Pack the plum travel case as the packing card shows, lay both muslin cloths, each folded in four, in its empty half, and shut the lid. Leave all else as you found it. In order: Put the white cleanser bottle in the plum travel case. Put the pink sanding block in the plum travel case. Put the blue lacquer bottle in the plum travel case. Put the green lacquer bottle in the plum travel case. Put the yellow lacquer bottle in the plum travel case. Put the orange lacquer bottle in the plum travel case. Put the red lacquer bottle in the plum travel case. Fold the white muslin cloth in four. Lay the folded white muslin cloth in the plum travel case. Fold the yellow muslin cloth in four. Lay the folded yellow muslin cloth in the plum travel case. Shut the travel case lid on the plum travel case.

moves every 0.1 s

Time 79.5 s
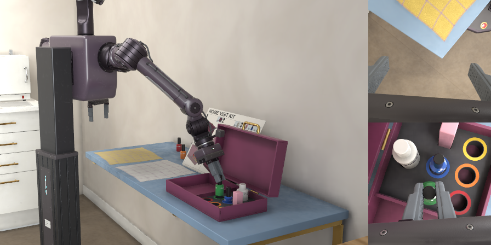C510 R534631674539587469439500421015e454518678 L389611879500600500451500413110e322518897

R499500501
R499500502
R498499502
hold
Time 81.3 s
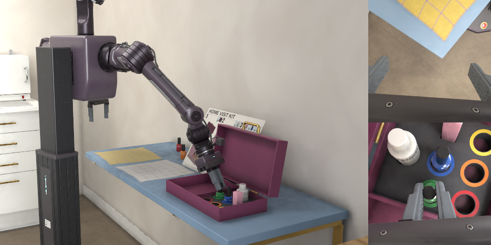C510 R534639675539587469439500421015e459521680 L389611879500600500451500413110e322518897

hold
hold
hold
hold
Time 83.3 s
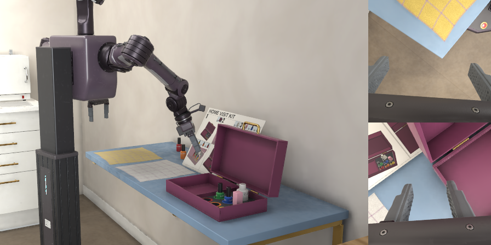C510 R514618742541591500502499400045e460515680 L389611879500600500451500413110e322518897

R483493551501485502500e532513510
R484493551500485502500e536516516
R485493551500485502500
R487494552500484502500
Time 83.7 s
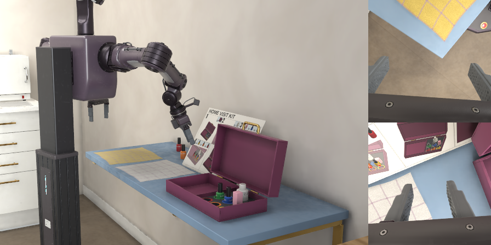C510 R508615765537592510525500403045e476521687 L389611879501600500451500413110e322518897

R488495552499484502500
R489495552499484502500
R491495552499485503500
R493495552499490502500
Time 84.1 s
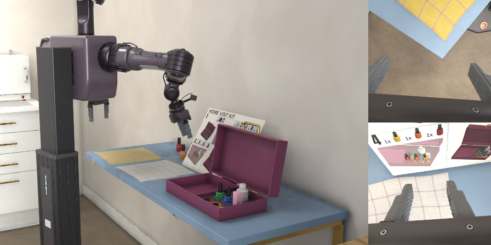C510 R504613786532594516545500411045e495527705 L389611879500600500450500413110e322518897

R495496552499495502500
R498497552499497502500
R500497552500497502500e521503558
R502498552500498502500
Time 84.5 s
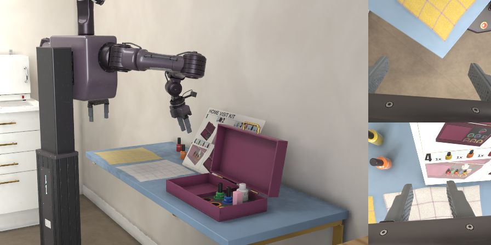C510 R503612809528595516551500414045e509531730 L389611879500600500451500413110e322518897

R505499551499498502500e511498555
R506499550499498501500e507494553
R507499550500498501500e502494550
R507503550500498502500
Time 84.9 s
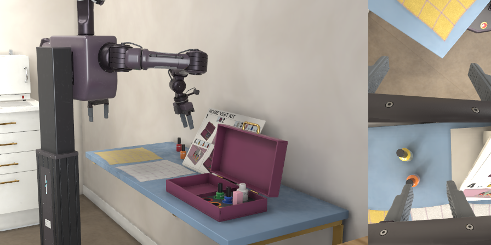C510 R507612835524596515553500415045e512529753 L389611879501600500451500413110e322518897

R508508548499497502500
R506520538499497501500
R505529527500497501500
R503532513500497501500
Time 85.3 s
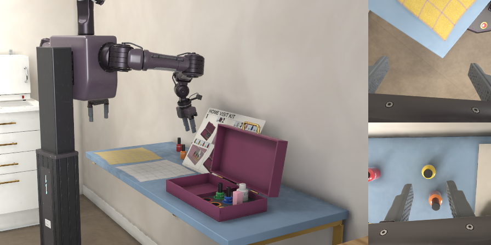C510 R509622851521597515557500418045e509533770 L389611879501600500451500413110e322518897

R502529504
R501517499
R500505498
hold
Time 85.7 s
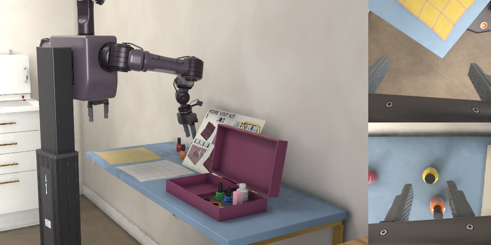C510 R510628851521597515558500418045e508537772 L389611879501600500451500413110e322518897

hold
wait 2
R500500497
hold
hold
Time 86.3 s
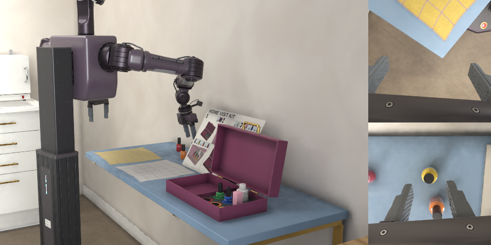C510 R510629851521597515558500418045e508537771 L389611879501600500451500413110e322518897

hold
R502507500500499500500
R504515502
R504518503
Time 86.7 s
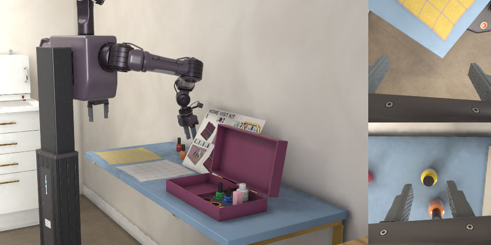C510 R511632851521597515558500419045e507539772 L389611879501600500451500413110e322518897

R504517503
R503516501
R503514501
R502508500
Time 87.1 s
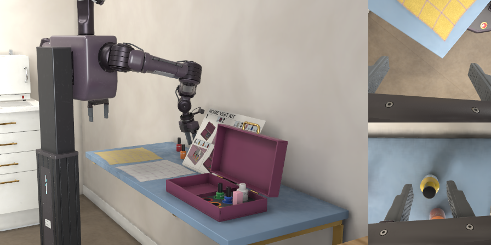C510 R512639853521597515558500419045e506542774 L389611879501600500451500413110e322518897

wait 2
R500499499500500500460
R500499499500500500460
R499499499500500500460
hold
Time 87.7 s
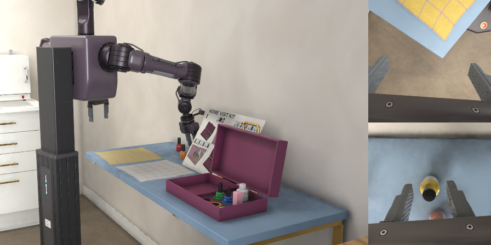C510 R512640853521597515558500419041e506543775 L389611879501600500451500413110e322518897

R500499499501500500460
hold
hold
hold
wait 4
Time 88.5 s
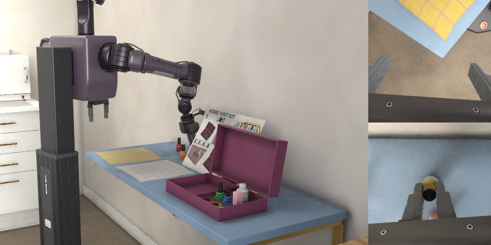C510 R512640853521597516558500419015e506543774 L389611879501600500451500413110e322518897

R495485498
R491469496500501500500
R488456494
R485452488e506479492
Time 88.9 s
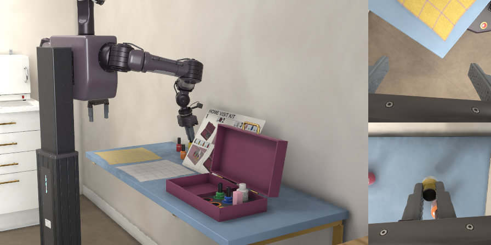C510 R509629852521596516558501418015e508539771 L389611879501600500451500413110e322518897

R484457475499497500500e508479481
R485466463499494501500e508484469
R487477453498491502500e508486458
R490486447498490502500e505484453
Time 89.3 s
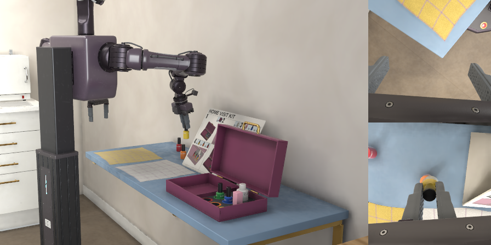C510 R503613838519597516564500423015e511530758 L389611879501600500451500413110e322518897

R490491444498489502500e501485449
R490493444498489502500
R491494444498490502500
R493495445498490502500
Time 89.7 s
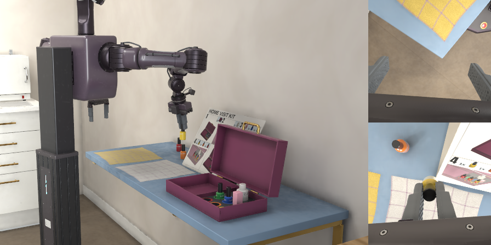C510 R499610813514598516576500435015e510526733 L389611879501600500451500413110e322518897

R496495444498490501500
R499496444498491501500
R502498445499498501500
R505499445500505500500
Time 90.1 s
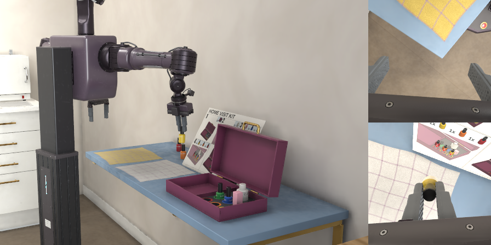C510 R499608792511598516583500444015e497526706 L389611879501600500451500413110e322518897

R507499445501508499500
R508500445501509499500
R510501445500509500500e445496463
R512502446500508500500e446499470
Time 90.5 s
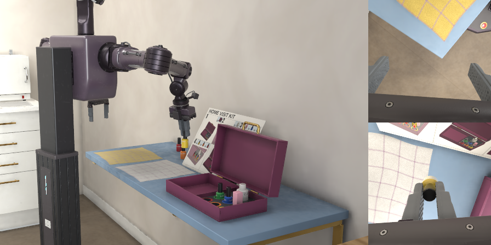C510 R502609768513598516575500434015e473524686 L389611879501600500451500413110e322518897

R513502446500508499500
R513502446500509499500
R513503445500509499500
R513502446500508499500e463497493
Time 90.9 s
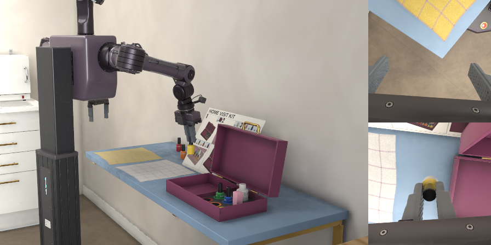C510 R508610744516598514566500425015e451522678 L389611879500600500450500413110e322518897

R513502447500508499500e470499496
R513502447500508499500e477497498
R513502446500508499500e481498499
R513503446500508499500
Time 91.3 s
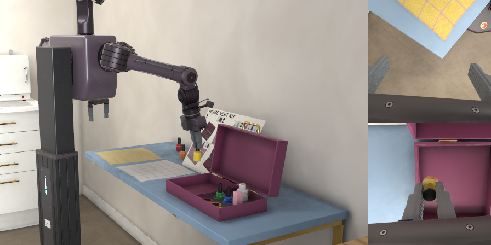C510 R515611718519597513556500417015e440521676 L389611879501600500450500413110e322518897

R513503446500508499500
R513502446500508499500
R512502446500508499500
R513502447500509499500e504502500
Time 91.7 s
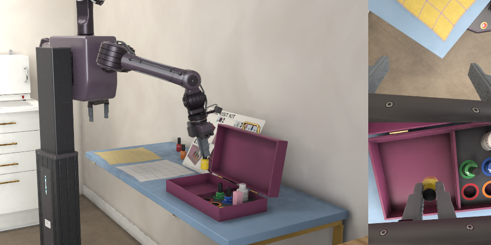C510 R521613697521597511546500411015e438519676 L389611879500600500451500413110e322518897

R513502447500509499500e507504500
R513502447500508499500e511501500
R512502446500508499500e515503501
R512503447500508499500
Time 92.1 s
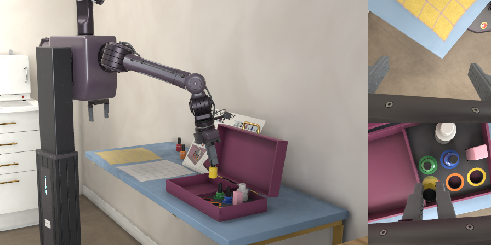C510 R528614670523597508533500406015e443521676 L389611879500600500450500413110e322518897

R512507449500508499500
R512512452500508499500
R510519463499506499500
R507525475499503499500
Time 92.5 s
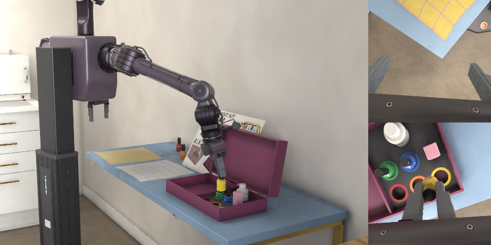C510 R533620650525597506523500403015e454524678 L389611878500600500451500413110e322518897

R504527486
R502525492e515519505
R500515496
hold
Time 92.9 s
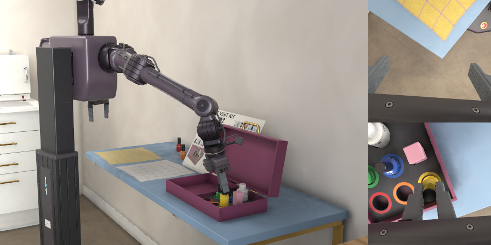C510 R535631645526596506522500402015e460531680 L389611879500600500451500413110e322518897

hold
hold
hold
hold
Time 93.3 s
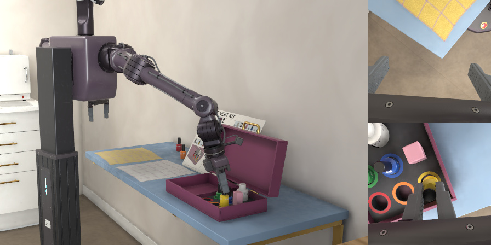C510 R535631645526597506522500402015e460531680 L389611879500600500451500413110e322518897

R498498501
R498498502
hold
hold
hold
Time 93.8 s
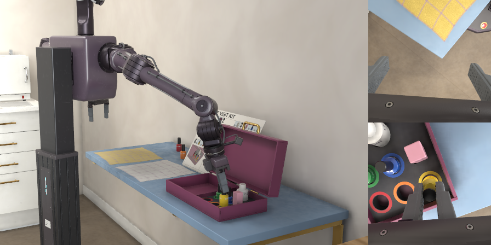C510 R535630646526597506522500402015e460531680 L389611879500600500450500413110e322518897

R499502500
R499505501
R499508501
R499511500
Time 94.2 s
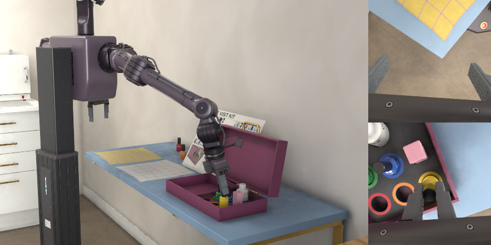C510 R535632646526597506522500402015e461532680 L389611879500600500451500413110e322518897

R498514500
R499514500
R499509500
hold
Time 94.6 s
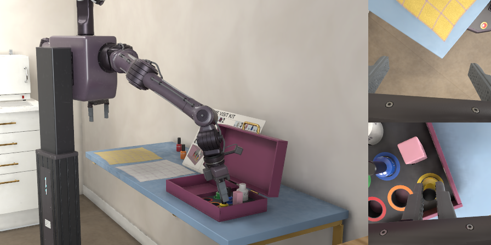C510 R535638646526597506522500402015e463535682 L389611879500600500450500413110e322518897

hold
hold
R498500500500500500516
hold
hold
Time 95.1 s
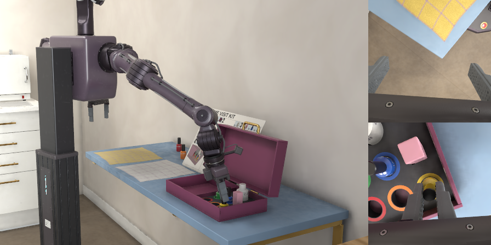C510 R535638646526597506522500403015e463535682 L389611879500600500451500413110e322518897

hold
hold
R499498500
R499496501
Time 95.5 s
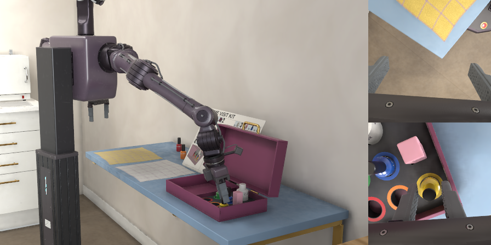C510 R535639646525597506522500402031e463535682 L389611878500600500451500413110e322518897

R498485503
R496473508500500500514
R492470523500499501500
R488474539500497501500
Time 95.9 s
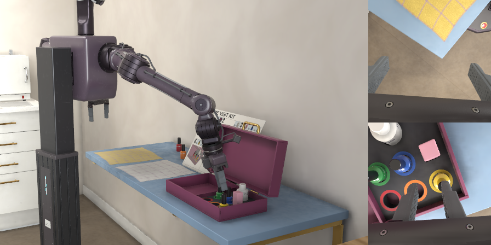C510 R533630651525597506523500403031e456530679 L389611878500600500451500413110e322518897

R487484549500495500500
R486493552500495500500
R486498554500495501500
R485499553500495501500
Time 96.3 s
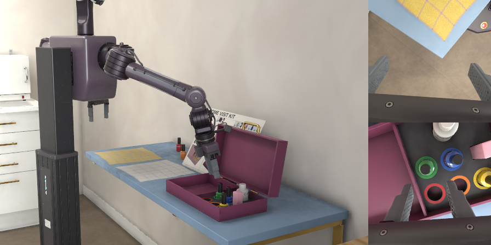C510 R528625673523597507529499404045e444527677 L389611879500600500451500413110e322518897

R485499553500495501500e488503499
R485499554501495501500e493505500
R485498554501496501500e497503500 Le500500500
R485498553500496501500e500503500
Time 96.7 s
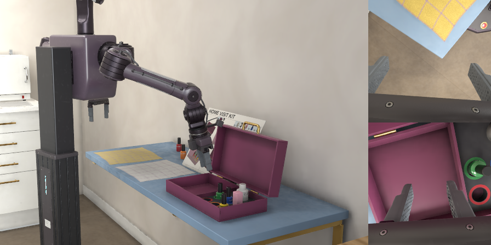C510 R521625700521597508537500407045e440527676 L389611878500600500450500413110e323518897

R485499552500495501500
R485498553500495501500
R485499553500495501500
R485499552500495501500e519504502
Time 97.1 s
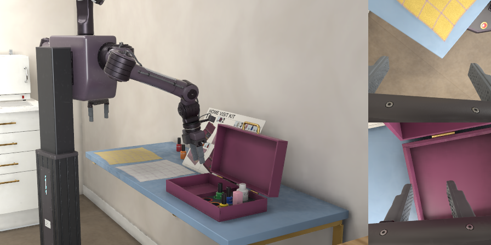C510 R515625720520598509543500410045e444528677 L389611879500600500451500413110e322518897

R485498552500496501500e524507504
R485498553500496501500e532505507
R486498553500495501500e540503511
R487499553500495501500e546502514
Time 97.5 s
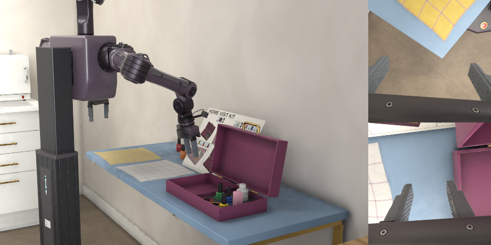C510 R509624744518598510549500413045e458530679 L389611879501600500451500413110e322518897

R487499553500495501500
R487498553500495501500
R488498553500496501500
R490498553499496501500
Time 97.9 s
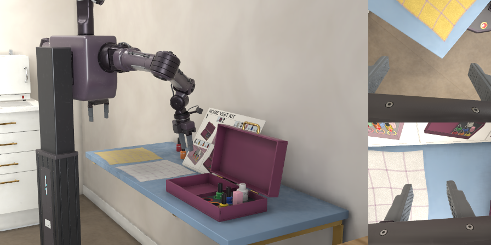C510 R504624767516598510555500416045e483529692 L389611879500600500451500413110e322518897

R490498553499495501500
R491498554500495501500
R492498554500496501500
R493498555500496501500
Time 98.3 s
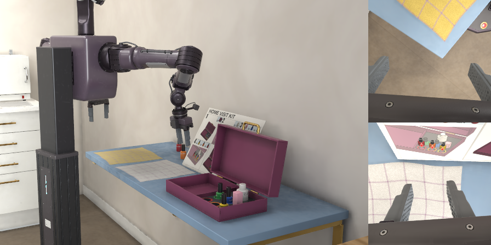C510 R500624794513599510561499420045e504525718 L389611879500600500451500413110e322518897

R495498555500495501500
R496498554500495501500
R497498554500495501500
R497499553500495501500
